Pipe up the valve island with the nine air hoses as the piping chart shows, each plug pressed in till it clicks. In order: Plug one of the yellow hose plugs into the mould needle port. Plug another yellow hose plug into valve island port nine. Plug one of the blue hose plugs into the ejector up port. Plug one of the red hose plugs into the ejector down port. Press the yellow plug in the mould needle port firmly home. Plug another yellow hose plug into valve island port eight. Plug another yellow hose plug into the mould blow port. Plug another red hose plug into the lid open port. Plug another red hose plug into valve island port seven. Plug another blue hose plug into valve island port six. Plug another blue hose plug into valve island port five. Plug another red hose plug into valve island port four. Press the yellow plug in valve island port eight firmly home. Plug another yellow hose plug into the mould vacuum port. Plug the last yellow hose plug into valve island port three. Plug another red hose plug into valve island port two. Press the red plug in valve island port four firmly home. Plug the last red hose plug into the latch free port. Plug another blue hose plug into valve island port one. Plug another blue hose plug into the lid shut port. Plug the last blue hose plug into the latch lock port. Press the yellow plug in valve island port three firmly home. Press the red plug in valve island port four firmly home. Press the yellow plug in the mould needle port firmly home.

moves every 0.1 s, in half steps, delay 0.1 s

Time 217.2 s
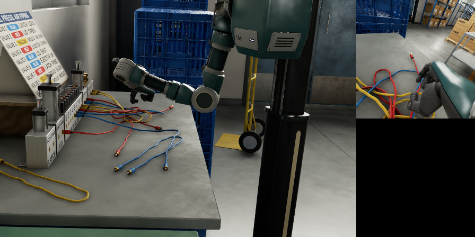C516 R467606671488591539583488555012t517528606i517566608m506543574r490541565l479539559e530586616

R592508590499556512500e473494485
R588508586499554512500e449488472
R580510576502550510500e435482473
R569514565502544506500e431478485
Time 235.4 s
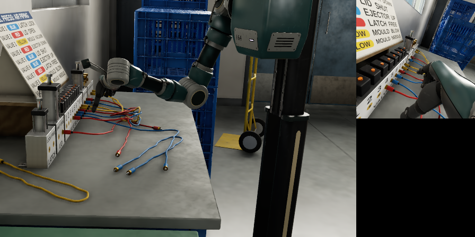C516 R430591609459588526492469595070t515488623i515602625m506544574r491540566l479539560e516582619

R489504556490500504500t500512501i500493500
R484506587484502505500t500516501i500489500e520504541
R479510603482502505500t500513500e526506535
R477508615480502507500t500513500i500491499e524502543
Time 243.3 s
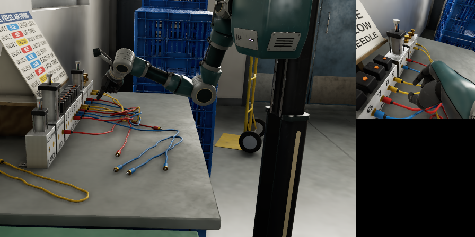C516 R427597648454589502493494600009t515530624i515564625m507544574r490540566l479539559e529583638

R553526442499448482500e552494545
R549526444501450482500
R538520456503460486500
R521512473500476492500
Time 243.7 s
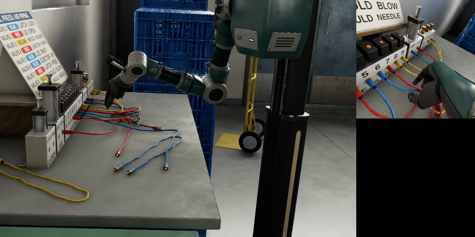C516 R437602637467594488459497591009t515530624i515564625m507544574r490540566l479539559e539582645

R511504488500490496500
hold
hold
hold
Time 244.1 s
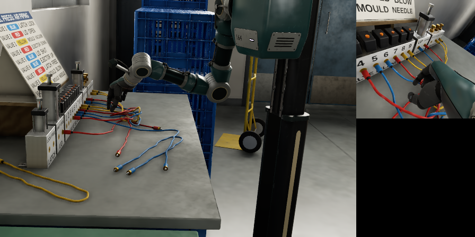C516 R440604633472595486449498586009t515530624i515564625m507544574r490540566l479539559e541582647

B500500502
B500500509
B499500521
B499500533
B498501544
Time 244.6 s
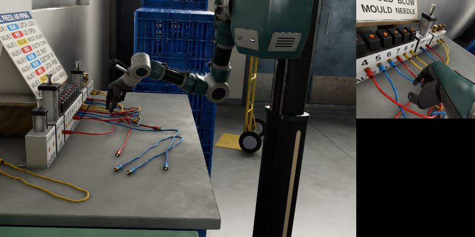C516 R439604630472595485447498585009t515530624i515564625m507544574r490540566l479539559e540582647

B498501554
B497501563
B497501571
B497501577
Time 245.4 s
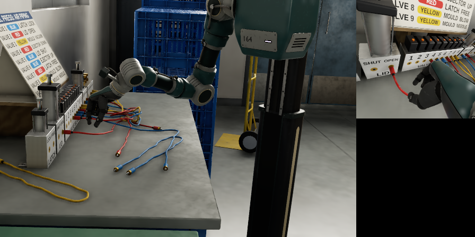C516 R433604579479595476421498561009t515530624i515564625m507544574r490540566l479539559e522582630

B497501585
B497501582
B497501577
B497500571
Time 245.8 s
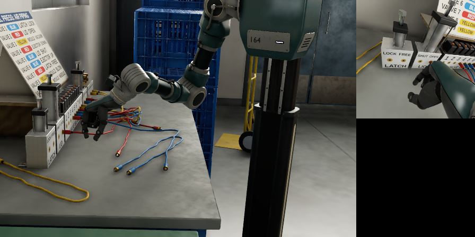C516 R440604545486595472409498540009t515530624i515564625m507544574r490540566l479539559e514582616

B497500563
B498500555
B498501545
B499501534
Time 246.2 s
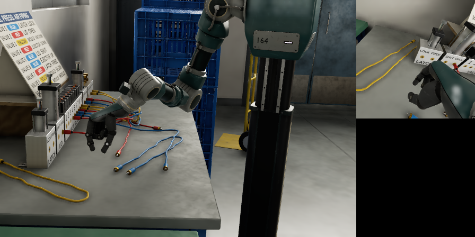C516 R450604522491595470403498523009t515530624i515564625m507544574r490540566l479539559e510582605

B499501522
B500500511
hold
hold
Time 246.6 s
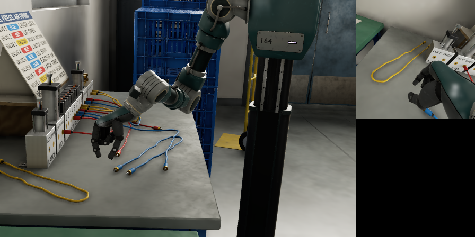C516 R455604513493595469401498516009t515530624i515564625m507544574r490540566l479539559e509582600

hold
hold
R493500474502494500500
R485502445504486498500
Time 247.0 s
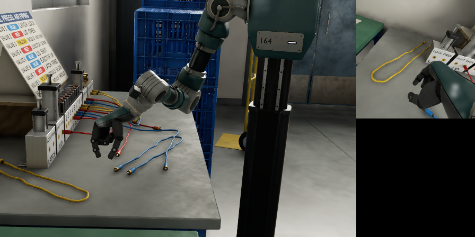C516 R455604513493595469401498516009t515530624i515564625m507544574r490540566l479539559e509582600

R476502419506480496500
R476506415508478496500
R481518433506482498500
R490530459502488500500e481492473
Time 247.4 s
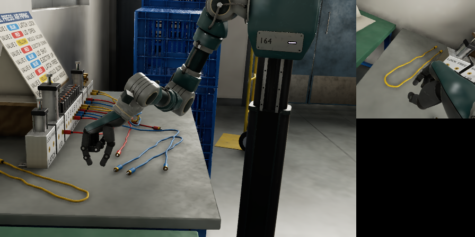C516 R451605499498596473400500505009t515530624i515564625m507544574r490540566l479539559e502580588

R499524486500494500500
hold
hold
hold
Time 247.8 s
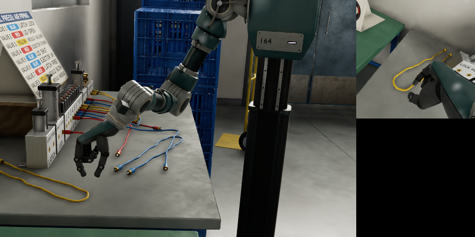C516 R449609494500597474400500499009t515530624i515564625m507544574r490540566l479539559e500579585

R502506490
R501514480
R501522472
R501526470500502500500
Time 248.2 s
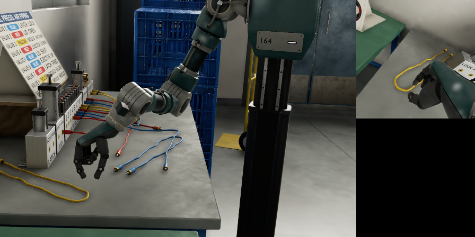C516 R449611492500597474400500499009t515530624i515564625m507544574r490540566l479539559e500580583

R503530474
R503530480
R502530492
R502524498
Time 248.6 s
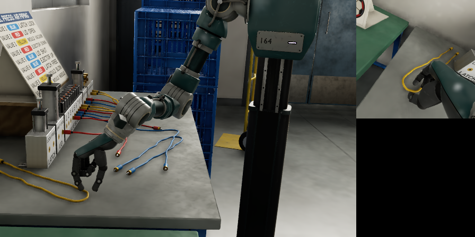C516 R449617487500597474400500500009t515530624i515564625m507544574r490540566l479539559e502580578

R502514502
hold
Rt500505499i500495499m500500499
Rt501513496i502487496m500500497r500500497l500501498
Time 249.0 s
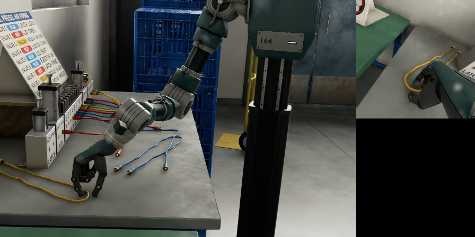C516 R449619486500597474400500500009t515530624i515564625m507544574r490540566l479539559e502580578

Rt502521493i503480493l501500497
Rt501516495i502486495m500500497r500500497l501500497
Rt500508498i501494498m500500497r500500497l501500498
Rt500504499i501497499m500500497r500500497l500500498
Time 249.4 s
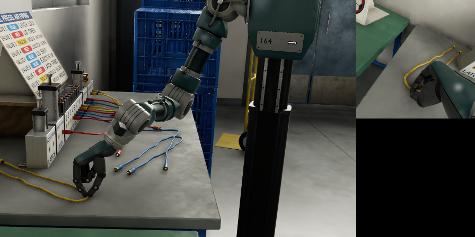C516 R449620486500597474400500500000t516541621i517553622m507544571r490540563l479539557e502580578

Rt500505499i501496499m500500497l500500498
Rt500505499i501495499m500500497r500500497l500500498
Rt500503499i500496499m500500497l500501498
Ri500497499m500500497r500501497l500501498
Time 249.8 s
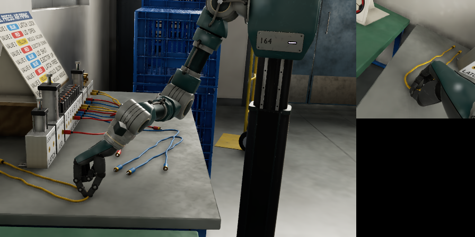C516 R449620487500597474400500500000t517542622i517553623m507544568r490540560l479539554e502580578

Rt500505499i501495499m500500497l500501498
Rt500507498i501494498r500501498
Ri501493498m500501498r500501498l500501499
Rt500508497i501493497
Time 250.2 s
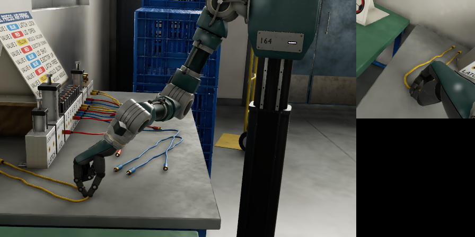C516 R449620487500597474400500500000t517542622i517552623m507544564r490541557l478541552e502580578

Rr500501499l500501499
Ri501493497r499502499
R506500500
R520494495
R539488490
R557488485
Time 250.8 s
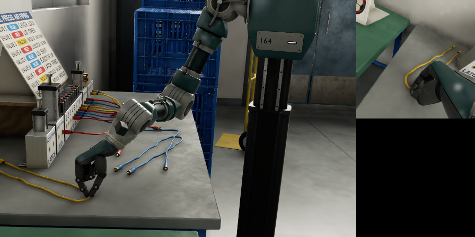C516 R450620486500597474400500500000t516542622i517552623m507545563r489543556l478542551e503580578

R571494481t500503499i500498499
R579498480t500504499i501496499e531510487
R583498480t499495502i499505502m499498511r501497510l501497509e533510488
R583498484t499499502i499501502e535510490
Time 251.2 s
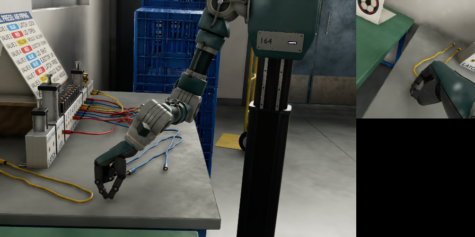C516 R464618482500597474400500500000t515542622i517553624m507545563r489543556l478542551e509583576

R585500490i500500502e536510494
R586498496t500503501i500497501m500501503r500500503e518504503
R586498504t500501500e508502508
R576500508t501507498i501491497m500500499r500500499l500501499e500500508
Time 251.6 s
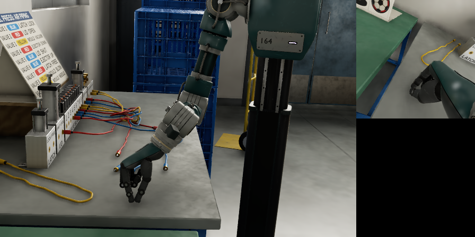C516 R481618480500597474400500500000t515541625i516554626m506543574r490540566l479539559e515584575

R546500506t502513495i503485494m500500497r500500497l501500497e498500504
R516498501t502516494i503484493
Rt501508498i501493498m500500497r500500497l501501497
R498498502500500500500t500504499i500497499m500500497l500500498
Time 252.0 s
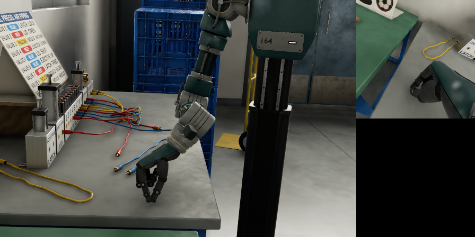C516 R489618481500597474400500500000t515542624i517551625m506544571r490540563l479539557e515584576

R486490505t500499500i500501500m500500499l500501500
R466484508t500492500i499508500m500500503r500500502l500500502
R441480509t500488499i498515500m500500505r499501503l500500503
R427480511r499501503l500500502
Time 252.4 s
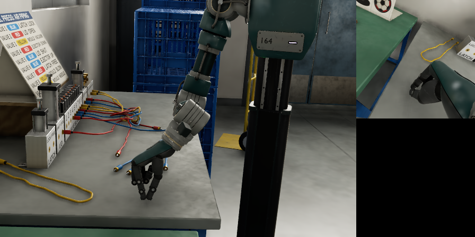C516 R484616482500597474400500500000t514538624i516554626m506543571r490540563l479540557e513584576

R417484512r500500502l500500502
R413490514e449482512
R409494514t501499500i500501500r500499501
R411498514
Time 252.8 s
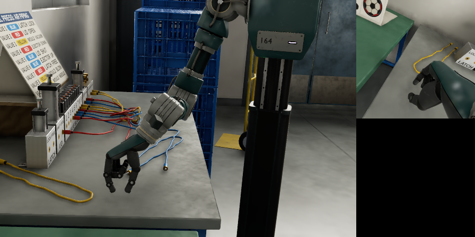C516 R467614484500597474400500500011t514529624i515566625m506544574r490541565l479539559e505581578

R423508512500498500500
R439518511
R464528506
R484532503t500501500
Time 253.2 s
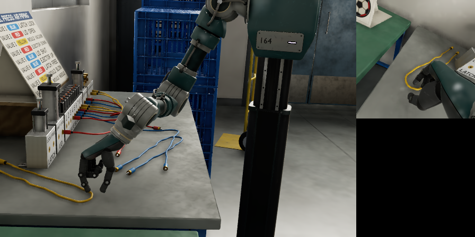C516 R452617486501597474400501499011t515528624i515565625m506544574r490540566l479539559e498578580

R498524502
hold
hold
Rt500505499i500495499m500500499r500500499l500500499
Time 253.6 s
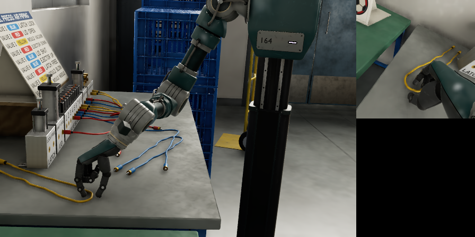C516 R451619486500597474400500499011t515529624i516565625m506544574r490540566l479539559e498578580

Rt500511497i501490497m500500497r500500497l500500497
Rt501513496i502487496
Ri502489497m500500497r500500497
Rt500505499m500500497r500500497l501501498
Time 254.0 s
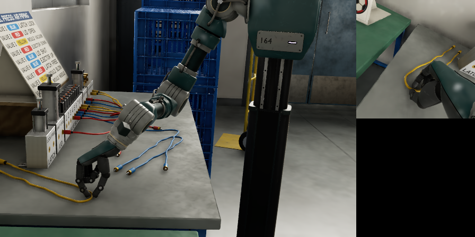C516 R451620486501597474400500499000t516539621i517554622m506544571r490540563l478540557e498578580

Rt500503500m500500497l501501498
Rt500504500i500496499m500500497r500500497l501501498
Rt500505499i500495499m500500497r500501497l500500498
Rt500505499m500500497l500500498
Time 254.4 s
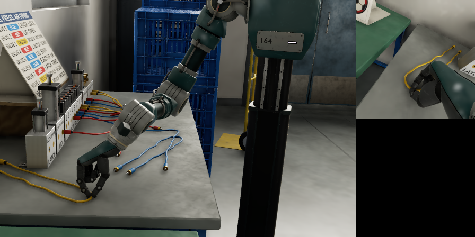C516 R451620486500597474400500499000t517540621i517553623m506544568r490540560l479541554e498578580

Rt500506499i501494498m500500497r500501497l500500498
Ri501494498m500500497l500501498
Rt500507498i501493498r500501498
Rm500501498l500501499
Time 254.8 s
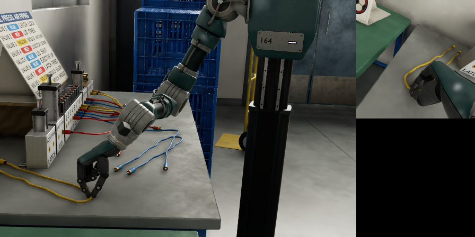C516 R451620486500597474400500499000t516541622i517553623m506544564r490541557l478541552e498578580

Ri501492497r500502499
R510504498t500508498
R524504495
R543504490
R559504487t500508497i501491497e520510493
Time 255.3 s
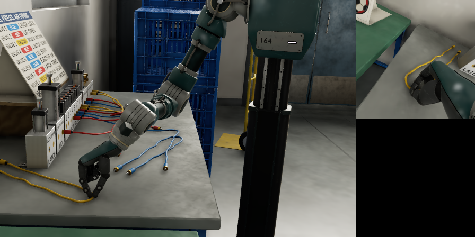C516 R452620486500597474400500499000t516542622i517553624m506545563r490543556l478542551e499579579

R569504483e525510489
R575506482e529512487
R577506482t500508497i502490496e535512488
R579506486e537512490
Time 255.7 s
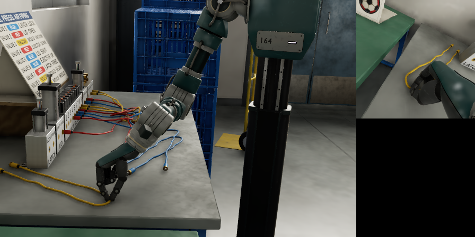C516 R465620482500597474400500499000t516542623i517553624m506545563r490543556l478542551e504581577

R580506492e536512494
R580506496
R580506502
R580506506
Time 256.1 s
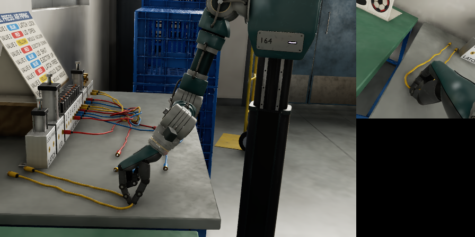C516 R479620480500596474400500499000t517542623i517552624m506545563r490543556l478542551e510583576

R578506510
R578506510e514504507
R574506510e500500504
R566506509e504502502
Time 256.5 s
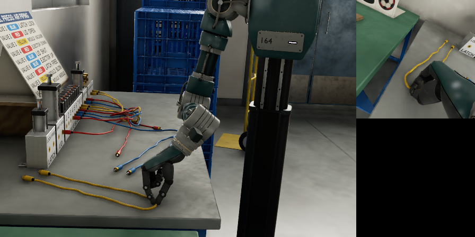C516 R492620481500596474400500499000t517542623i517552624m506545563r490543556l478542551e517585577

R558506509e512504501
R550504506e500500498
R534506506e488496497
R518506503
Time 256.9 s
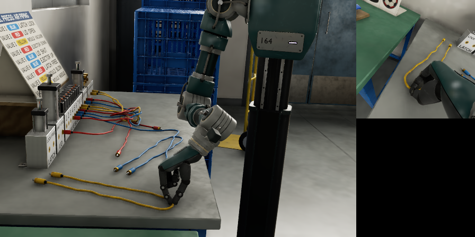C516 R503620482500596474400500499000t517542623i517552624m506545563r490543556l478542551e517585577

hold
hold
R508504502t500506498i501492497m500500501r499500501
R506500502t499498500i500501500m500498503r500498503l501498502
R506488502t498489501i498510501m500497507r500498505l501498506
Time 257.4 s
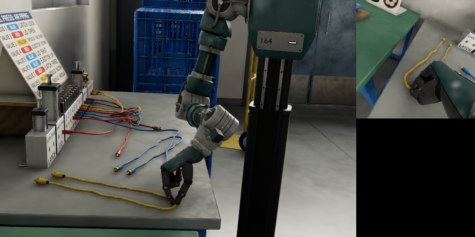C516 R504620482500597474400500499000t517542623i517553624m506545563r490543556l478542551e516585576

R502474502500502500500t498486502i498513501m500499510r500498508l501498507
R488458501500510502500t499486502i498512501r500499507
R472452501500516502500t500493501l500500503
R462456500500522500500r500500502
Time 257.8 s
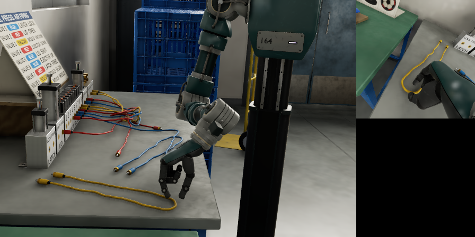C516 R503614482499597474400500503011t515529624i515565625m506543573r490540565l479539558e516585575

R462466500500522500500i500500501l500500501
R466474498500520500500i500499500
R474480501500516500500i500499500e491494480
R486486499500510500500
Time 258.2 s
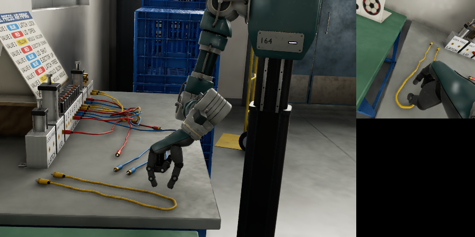C516 R495608482496597474401500517013t515527624i515566626m506543574r490540566l479539559e515584571

hold
hold
R502500502
hold
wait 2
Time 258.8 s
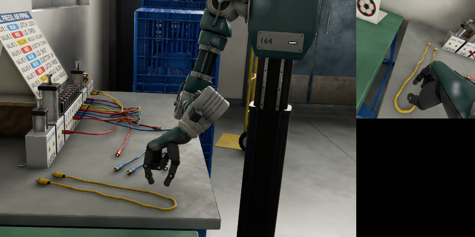C516 R493607482495597475402500520012t515527624i515566625m506543574r490540566l479539560e514583569

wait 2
Rt500499500i500502500
Rt500491502i499512502
Rt499477502i499526502
Rt500467500i500534499
Rt500469497i501528496
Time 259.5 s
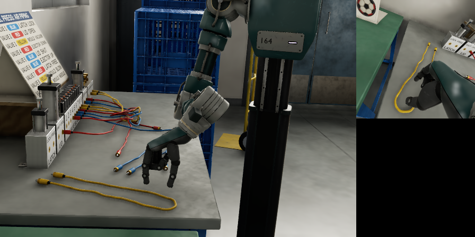C516 R493607482495597475402500520036t515513627i514584628m506543574r490540566l479539560e514583569

hold
hold
hold
hold
